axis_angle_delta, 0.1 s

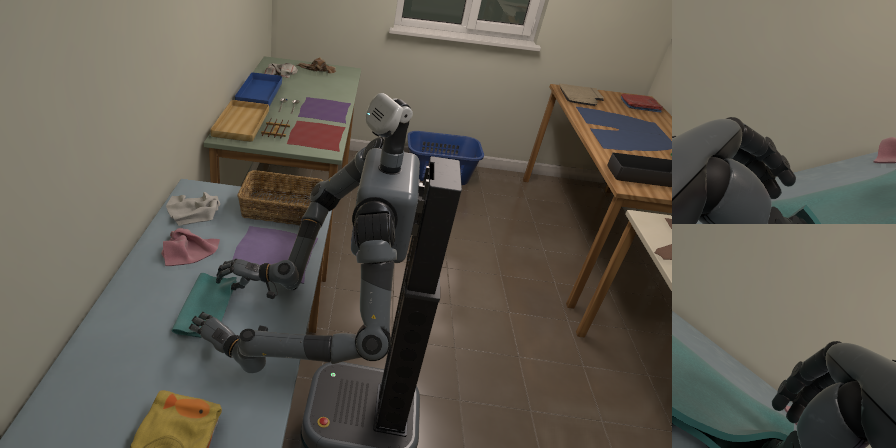R 541 64 837, 67 0 -74, 74 1 67, 28, tips 17 25 123, 26 69 125, 6 68 125, -14 67 121. L 530 280 850, 56 -58 -60, -74 -2 -67, 29, tips 17 -24 124, 26 -69 124, 6 -68 124, -15 -69 121. Base. Camera 62 1423 2098, 7 -82 -57, -98 -15 9

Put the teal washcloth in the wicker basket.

right position: -0.6 0.0 0.2; gripper: 2.8; thumb: 0.0 0.0 0.0; index: 0.0 0.0 0.0; middle: 0.0 0.1 0.0; ring: 0.0 0.1 0.0
left position: -0.7 0.3 0.2; rotation: -0.99 0.16 -0.05 0.2; gripper: 2.8; thumb: -0.1 0.0 0.1; index: 0.0 0.0 0.1; middle: 0.0 0.0 0.0; ring: 0.0 -0.1 0.0
base: 0.0 0.0 0.0
